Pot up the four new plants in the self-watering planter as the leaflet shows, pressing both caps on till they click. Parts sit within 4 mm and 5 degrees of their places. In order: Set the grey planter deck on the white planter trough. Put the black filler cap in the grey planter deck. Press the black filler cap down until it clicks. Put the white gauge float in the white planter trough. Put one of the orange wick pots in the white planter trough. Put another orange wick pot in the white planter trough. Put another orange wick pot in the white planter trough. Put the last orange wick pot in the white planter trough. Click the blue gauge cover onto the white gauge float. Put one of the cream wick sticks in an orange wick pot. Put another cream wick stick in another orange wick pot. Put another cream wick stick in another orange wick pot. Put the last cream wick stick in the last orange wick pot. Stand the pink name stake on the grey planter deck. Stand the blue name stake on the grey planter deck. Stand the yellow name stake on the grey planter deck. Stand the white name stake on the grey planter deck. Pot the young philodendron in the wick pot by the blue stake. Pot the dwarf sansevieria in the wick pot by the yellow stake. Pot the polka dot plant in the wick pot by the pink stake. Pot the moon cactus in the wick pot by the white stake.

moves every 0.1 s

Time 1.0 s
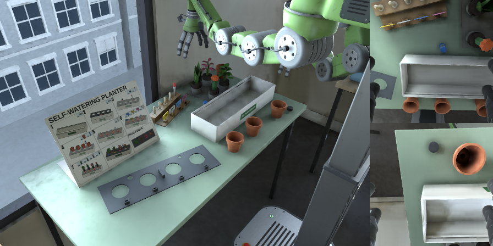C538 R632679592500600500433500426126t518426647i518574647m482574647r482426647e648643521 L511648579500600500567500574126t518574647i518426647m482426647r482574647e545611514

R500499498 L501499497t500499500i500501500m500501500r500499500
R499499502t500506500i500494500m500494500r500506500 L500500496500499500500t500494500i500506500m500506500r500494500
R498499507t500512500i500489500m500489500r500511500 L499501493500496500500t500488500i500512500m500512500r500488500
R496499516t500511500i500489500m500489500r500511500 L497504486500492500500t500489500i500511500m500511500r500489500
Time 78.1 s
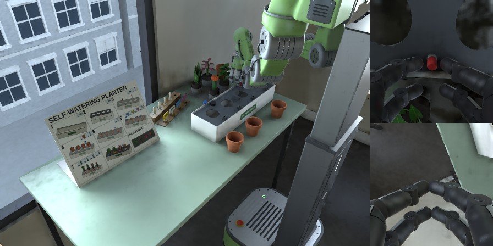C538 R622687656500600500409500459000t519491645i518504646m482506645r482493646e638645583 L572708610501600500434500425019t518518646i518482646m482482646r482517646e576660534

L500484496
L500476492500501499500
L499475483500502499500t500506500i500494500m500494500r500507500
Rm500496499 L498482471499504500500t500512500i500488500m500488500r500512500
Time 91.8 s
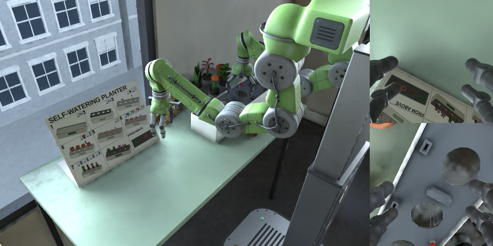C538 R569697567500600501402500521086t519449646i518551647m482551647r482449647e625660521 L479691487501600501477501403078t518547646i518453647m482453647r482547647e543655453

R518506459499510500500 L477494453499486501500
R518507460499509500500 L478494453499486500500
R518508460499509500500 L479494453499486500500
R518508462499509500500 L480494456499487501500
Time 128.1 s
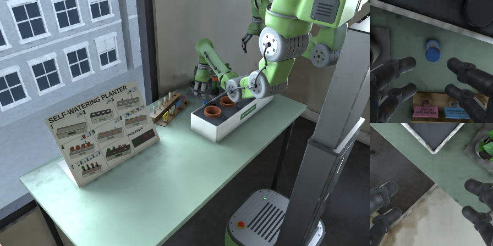C538 R595678646501600500400501495077t518454647i518547647m482547647r482453647e629639580 L524710582500600500454500411035t518525647i518474647m482474647r482526647e559662515

L499504498e499508501
L498511497501501501500t500498500i500503500m500503500r500497500e500510499
L498517498t500495498i500507498m500507498r500493498
L500520498t500498500i500502500m500502500r500498500
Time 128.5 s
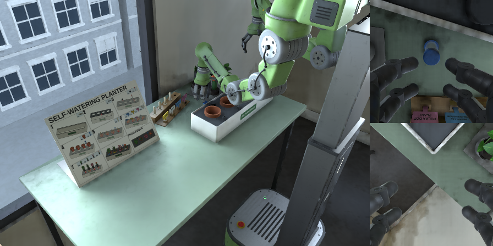C538 R595678646501600500400501495077t518454647i518547647m482547647r482453647e629640581 L524716582500600500454500411028t518522646i518478646m482478646r482522646e560665514

L501517498t500495498i500506498m500507498r500493498
L500512498t500501501i500498501m500499501r500502501
L500506499i500498501
hold
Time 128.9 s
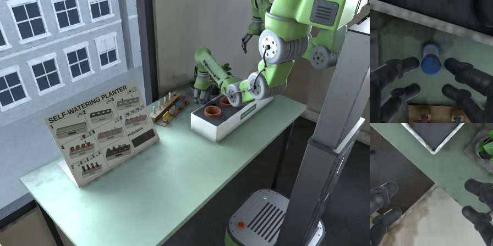C538 R595678646501600500400501495077t518454647i518547647m482547647r482453647e629640581 L524721582500600500454500411029t518522647i518478646m482478647r482522647e560666513

hold
Lt500497500i500503500m500503500r500497500
Lt500495500i500505500m500505500r500495500
Lt500495500i500505500m500505500r500495500
Lt500495500i500505500m500505500r500495500
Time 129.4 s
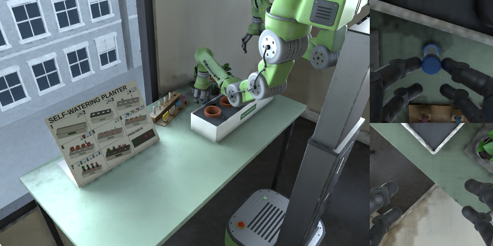C538 R595678646501600500400501495077t518454647i518547647m482547647r482453647e629640581 L524721582499600500454500411021t518518647i518481647m482482647r482518647e560666513

Lt500495500i500505500m500505500r500495500
Lt500500499i500501500m500505500r500495500
Lm500505500r500495500
Lt500500499i500500499m500505500r500495500
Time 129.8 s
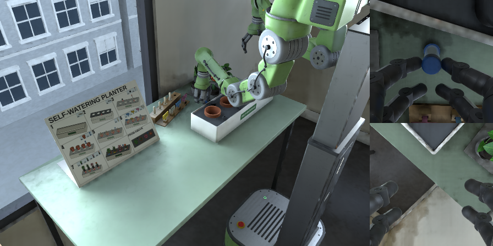C538 R595678646501600500400501495077t518454647i518547647m482547647r482453647e629640581 L524721582499600500454500411021t518518646i518482647m482488647r482513647e560666513

Lm500505500r500495500
Lt500500501m500505500r500495500
Lt500501500m500506500r500494500
Lt500495498i500507498m500507497r500493497
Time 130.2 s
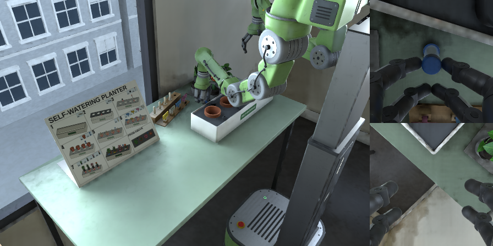C538 R595678646501600500400501495077t518454647i518547647m482547647r482453647e629640581 L524721582499600500454500411021t518519647i518481647m482493647r482507647e560666513

Lt500482493i500524490m500522487r500478487
Lt500473487i500537479m500535475r500465475
Lt500471485i500541475m500537472r500463472
Lm500537472
hold
Lt500472484
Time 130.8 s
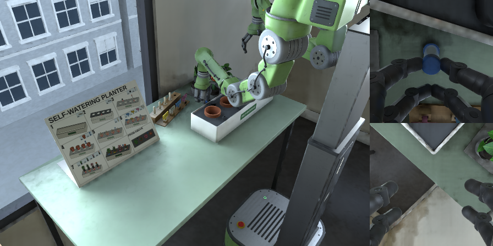C538 R595678646501600500400501495077t518454647i518547647m482547647r482453647e629640581 L524721582499600500454500411015t518515646i518484646m482496645r482505645e560666513

hold
hold
hold
L499499498
hold
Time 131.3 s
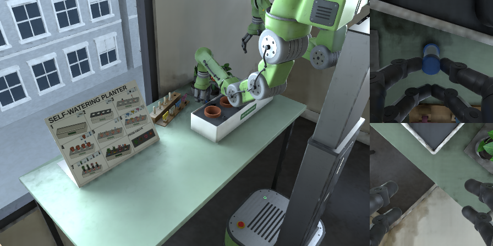C538 R595678646501600500400501495077t518454647i518547647m482547647r482453647e629640581 L524721582499600500454500411015t518515646i518484646m482496645r482505645e560666513

hold
hold
L500493499
L501485499
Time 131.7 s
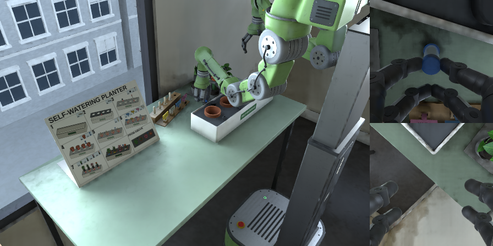C538 R595678646501600500400501495077t518454647i518547647m482547647r482453647e629640581 L523719582499600501454500411015t518515646i518484646m482496645r482505645e560666513

L504475501
L507467503
L511460506
L516456508
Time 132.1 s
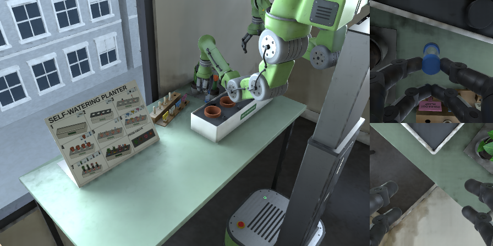C538 R595678646501600500400501495077t518454647i518547647m482547647r482453647e629640581 L527704584499600501454501411015t518515646i518484646m482496645r482505645e560662515

L522455511
L527458515499499499500
L534466519
L539474522
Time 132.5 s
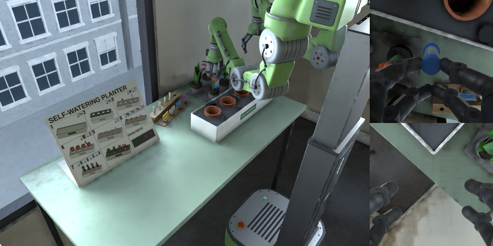C538 R595678646501600500400501495077t518454647i518547647m482547647r482453647e629640581 L540688591500600500454500411015t518515646i518484646m482496645r482505645e563653522

L543483523
L545491524
L546498525
L544501525
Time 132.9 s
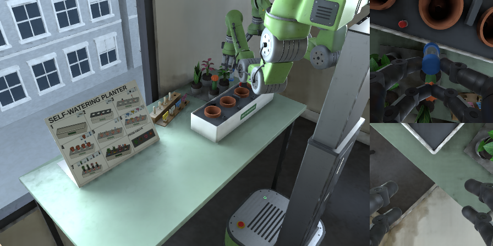C538 R596678646501600500400501495077t518454647i518547647m482547647r482453647e629640581 L560685603500600499454499411015t518515646i518484646m482496645r482505645e570649530

L539506521
L532510516
L520512509
L508511503
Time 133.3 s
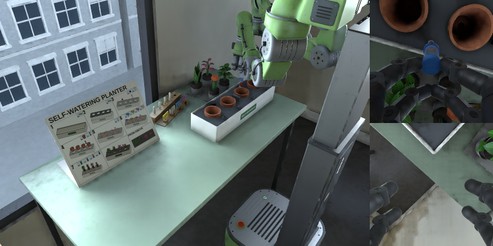C538 R596678646501600500400501495077t518454647i518547647m482547647r482453647e629640581 L572689609500600499454499411015t518515646i518484646m482496645r482505645e576650536

L501507499
hold
L500499498501500500500
hold
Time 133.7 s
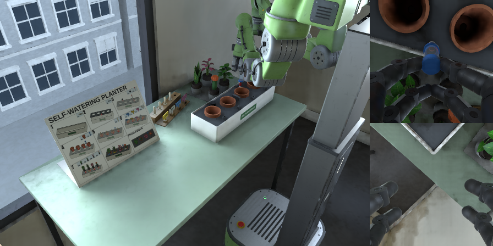C538 R595678646501600500400501495077t518454647i518547647m482547647r482453647e629640581 L572691609500600500454500411015t518515646i518484646m482496645r482505645e576652536

L501500499
L500502498501500500500
L500503497
L500505496501500501500
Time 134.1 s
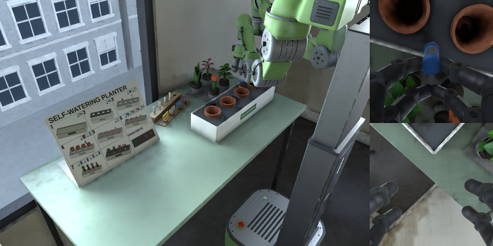C538 R596678646501600500400501495077t518454647i518547647m482547647r482453647e629640581 L572692609500600501454501411015t518515646i518484646m482496645r482505645e576653535

L500505497
L500505498
L500504499
L500505498
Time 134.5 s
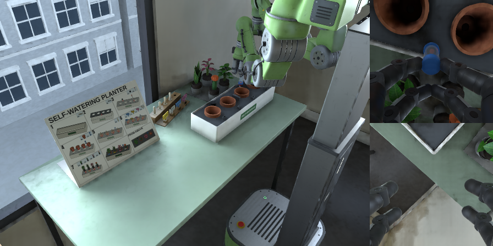C538 R595678646501600500400501495077t518454647i518547647m482547647r482453647e629640581 L572695609499600502454501411015t518515646i518484646m482496645r482505645e576654534

L500505498
L500505498
L500504499
L500505498
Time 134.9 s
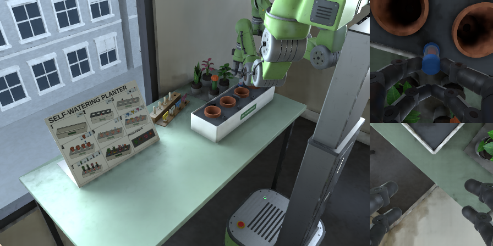C538 R595678646501600500400501495077t518454647i518547647m482547647r482453647e629640581 L572697609499600502454501411015t518515646i518484646m482496645r482505645e577655534

L500505498
L501504498
L500504499
L500505499
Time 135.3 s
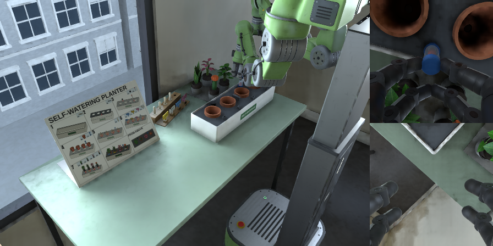C538 R596678646501600500400501495077t518454647i518547647m482547647r482453647e629640581 L572699609499600502454501411015t518515646i518484646m482496645r482505645e577656533

L500506498
L500508498
Lt500473486
L500499499
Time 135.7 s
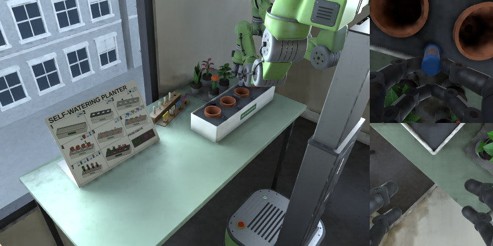C538 R595678645501600500400501495077t518454647i518547647m482547647r482453647e629640581 L572699609499600502454501411015t518515645i518484646m482496645r482505645e576656533

hold
hold
hold
hold
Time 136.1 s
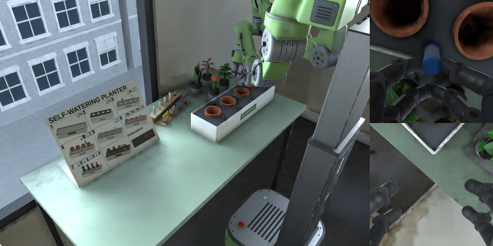C538 R596678646501600500400501495077t518454647i518547647m482547647r482453647e629640581 L572699609499600502454501411015t518515646i518484646m482496645r482505645e576656533

hold
Lt500485494i500522490m500521489r500479489
Lt501500500i500501500m500501500r500499500
L500501498t500501500i500499500m500499500r500501500
Lt500501500i500499500r500501500
Lt500501500i500499500m500499499r500501499
Lt500502500i500498500m500498499r500502499
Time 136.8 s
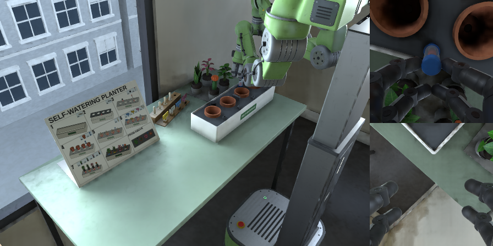C538 R596678646501600500400501495077t518454647i518547647m482547647r482453647e629640581 L572699609499600502454501411021t518518646i518481646m482493646r482508646e577656533

Lt500507500i500494500m500490500r500510500
Li500493500m500487501r500512501
Lt500503500i500497500m500488501r500511501
Lt500499500i500501500
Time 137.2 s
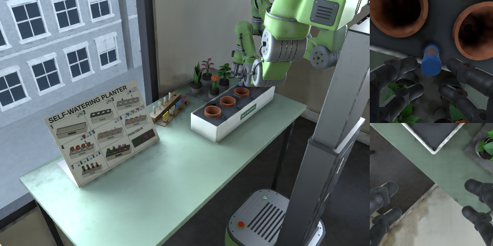C538 R595678646501600500400501495077t518454647i518547647m482547647r482453647e629640581 L572699609499600502454501411033t518524646i518476646m482482646r482519646e577656533

Lt500497500i500503500
hold
L500495499t500502500i500498500m500496500r500504500
L500489499
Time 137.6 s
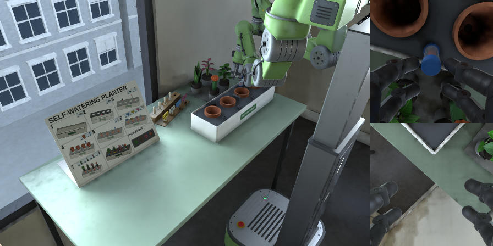C538 R595678646501600500400501495077t518454647i518547647m482547647r482453647e629640581 L572699609499600502454501411028t518522646i518478646m482478646r482522646e577656533

L497482497500501500500
L491476494499504500500
L482478490498509501500t500496500i500504500m500505500r500495500
L473487486497513502500m500505500r500495500
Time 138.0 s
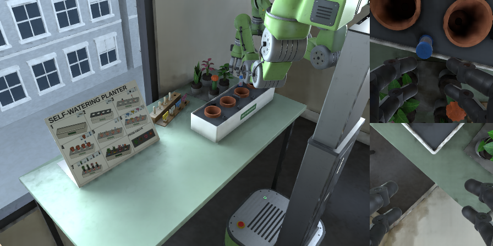C538 R596678646501600500400501495077t518454647i518547647m482547647r482453647e629640581 L568690607498600501448500414032t518524646i518476646m482476646r482524646e575652534

L466496482496516503500t500496500i500504500m500505500r500495500
L463500481495518503500t500497500i500505499m500505499r500495499
L462502481495518502500t500490497i500516495m500516495r500484495
L462503482495518502500t500499500i500502500m500503500r500497500
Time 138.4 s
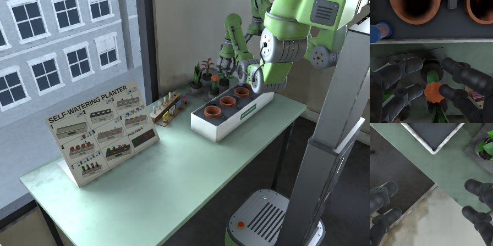C538 R595678646501600500400501495077t518454647i518547647m482547647r482453647e629640581 L552690600495600496428493431016t518517646i518485645m482485645r482515645e569650530

L463503482495518502500t500502501i500496502m500496502r500504502
L463502481495518502500
L463503481495518502500m500495501r500505501
L462503481495518502500i500499500
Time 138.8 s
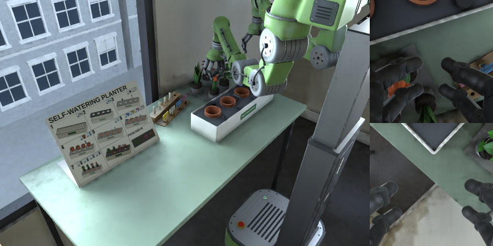C538 R595678646501600500400501495077t518454647i518547647m482547647r482453647e629640581 L535691592490599490412487454021t518519646i518481647m482482647r482518647e564649527

L462503481495518501500
L462503482494518501500
L462502482494517501500
L462502481494517501500
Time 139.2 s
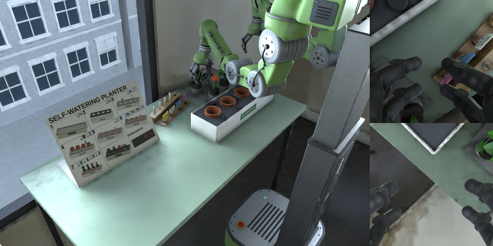C538 R595678646501600500400501495077t518454647i518547647m482547647r482453647e629640581 L518693585486598485403484481022t518519646i518481646m482481647r482519647e558647525

L463503481494518501500
L463503481494518500500
L463503481494517500500
L463503482493517500500
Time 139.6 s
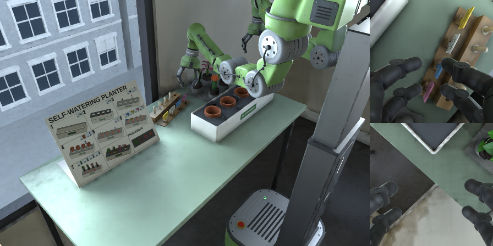C538 R595678646501600500400501495077t518454647i518547647m482547647r482453647e629640581 L501694577482596480402483509022t518519646i518481646m482481647r482519647e551646523

L463502482493517500500
L463502481493517499500
L463503481493517499500
L463503482493517499500
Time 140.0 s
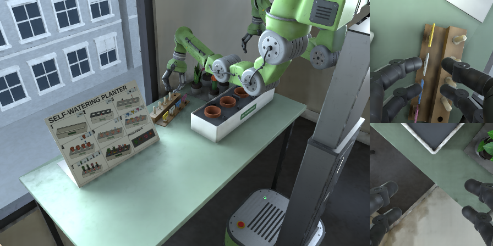C538 R595678646501600500400501495077t518454647i518547647m482547647r482453647e629640581 L484696569478594475407488536022t518519646i518481646m482481647r482519647e544643523

L463503482493517499500
L463504481493517499500
L465507482493516499500
L469511485494515499500
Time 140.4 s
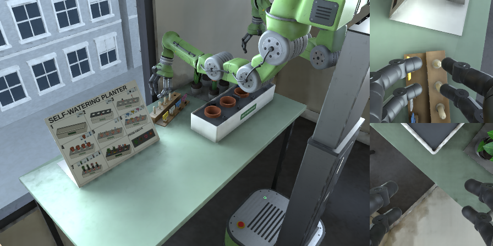C538 R595678646501600500400501495077t518454647i518547647m482547647r482453647e629640581 L468698561474592470419496559022t518519646i518481646m482481647r482519647e536640523

Re499501501 L477513489495511499500e486488502
L488514493e491492502
L497510497500502501500e497500501
L501506499
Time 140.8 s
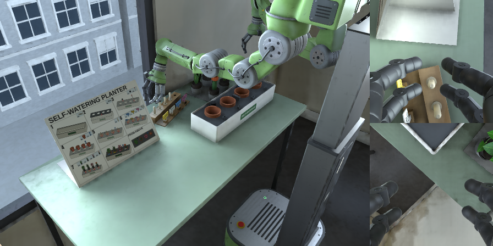C538 R595678646501600500400501495077t518454647i518547647m482547647r482453647e629640581 L461704558472591468426501567022t518519646i518481646m482481647r482519647e532638523

hold
hold
hold
hold
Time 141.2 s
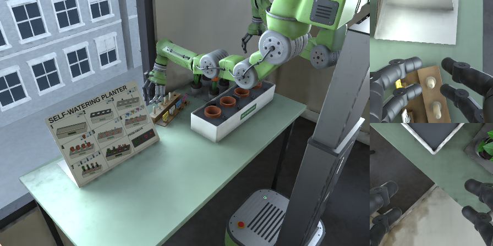C538 R595678646501600500400501495077t518454647i518547647m482547647r482453647e629640581 L461704559471591469426500567022t518519646i518481646m482481647r482519647e533638523

L501504499m500501500r500499500
L501510499t500496499i500505498m500506498r500494498
L501516499t500499500i500501500m500502500r500498500
L501519499t500497499i500504499m500504499r500496499
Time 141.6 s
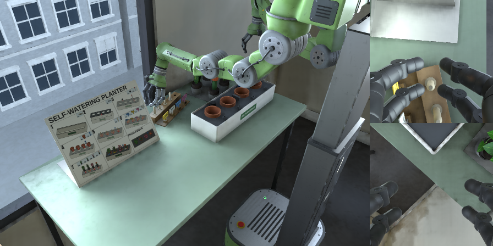C538 R595678646501600500400501495077t518454647i518547647m482547647r482453647e629640581 L461710559472591469426500567017t518517646i518483646m482484646r482516646e532639524

L501517499t500501501i500499501m500498501r500502501
L501511499
hold
L501500499m500499500
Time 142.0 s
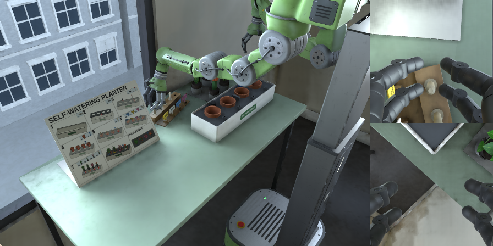C538 R595678646501600500400501495077t518454647i518547647m482547647r482453647e629640581 L461714559471591469426500567019t518518647i518483646m482483647r482517647e532640524

hold
Lt500496500i500502500m500503500r500497500
Lt500494500i500505500m500505500r500495500
Lt500494500m500505500r500495500
Lt500494500i500505500m500505500r500495500
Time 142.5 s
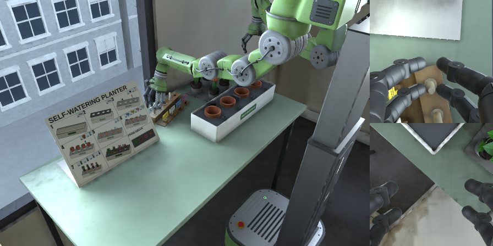C538 R595678646501600500400501495077t518454647i518547647m482547647r482453647e629640581 L461714559471591469426500567010t518512647i518487647m482486647r482514647e532641524

Lt500494500i500505500m500505500r500494500
Lt500494500i500505500m500501500r500499500
Li500505500m500500499r500500499
Li500505500
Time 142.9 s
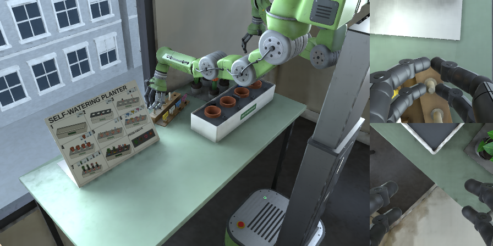C538 R595678646501600500400501495077t518454647i518547647m482547647r482453647e629640581 L461714559471591469426500567000t518506647i518491647m482487647r482513647e532641524

Lt500497498i500504498m500507498r500493498
Lt500493496i500508495m500512496r500487496
Lt500496498i500504498m500508498r500492498
Li500504498
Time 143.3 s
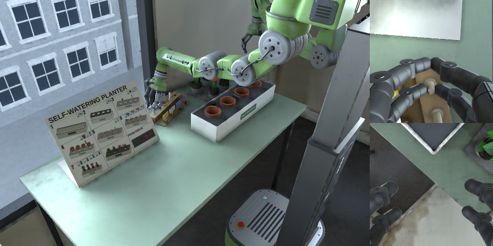C538 R595678646501600500400501495077t518454647i518547647m482547647r482453647e629640581 L461714559471591469426500567000t518505647i518492646m482488647r482511647e532641524

hold
L501499498
hold
Li500504498
hold
Li500503498
hold
